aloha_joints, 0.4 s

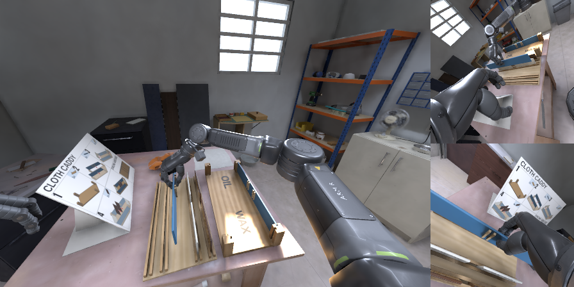R joints 99 31 -92 76 120 -61 -41, 544 -57 156, 1 5 -100, 16 99 5, 1, tips 15 38 124, 24 54 126, 6 54 125, -10 43 56, -22 42 51. L joints 58 64 -15 118 109 -86 -11, 369 241 274, 10 -19 -98, -46 86 -21, 54, tips 15 -12 124, 24 -81 125, 6 -81 125, -10 -40 66, -21 -39 60. Torso joints 297. Base. Head -23 24. Camera 97 -35 539, 82 -35 -44, -39 -92 2
[1.004, 1.125, -0.262, 2.055, 1.904, -1.507, -0.192, 0.56, 0.015, -0.012, 0.124, 0.024, -0.081, 0.125, 0.006, -0.081, 0.125, -0.010, -0.040, 0.066, -0.021, -0.039, 0.060, 1.721, 0.534, -1.601, 1.323, 2.092, -1.064, -0.722, 0.01, 0.015, 0.038, 0.124, 0.024, 0.054, 0.126, 0.006, 0.054, 0.125, -0.010, 0.043, 0.056, -0.022, 0.042, 0.051, 0.297, 0.000, 0.000, 0.000, -0.396, 0.425]

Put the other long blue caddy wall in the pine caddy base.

[0.992, 1.128, -0.260, 2.056, 1.902, -1.501, -0.199, 0.57, 0.015, -0.012, 0.124, 0.024, -0.082, 0.125, 0.006, -0.081, 0.125, -0.010, -0.040, 0.066, -0.021, -0.039, 0.060, 1.706, 0.755, -1.579, 1.392, 2.125, -1.136, -0.839, 0.00, 0.017, 0.054, 0.118, 0.022, 0.045, 0.122, 0.005, 0.047, 0.122, -0.010, 0.043, 0.056, -0.021, 0.041, 0.051, 0.300, 0.000, 0.000, 0.000, -0.396, 0.425]
